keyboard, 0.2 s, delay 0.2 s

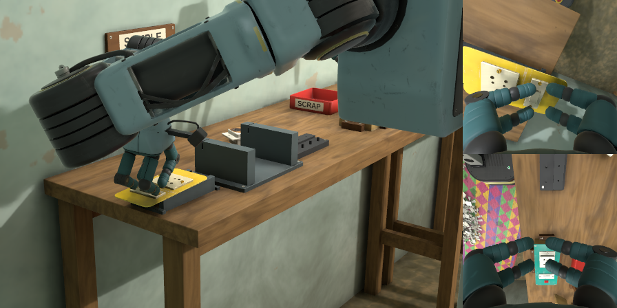R 265 291 1483, 0 100 0, -79 0 62, 14, tips 19 -15 109, 19 15 109, -19 15 109, -19 -15 110. L -132 403 1049, -7 99 10, -31 7 -95, 12, tips 19 16 110, 19 -13 108, -19 -16 107, -19 16 107. Base. Camera 434, 0 31 95, 100 0 0

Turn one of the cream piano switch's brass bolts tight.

R> x1 L> f4 w1 ring 0 -1 0
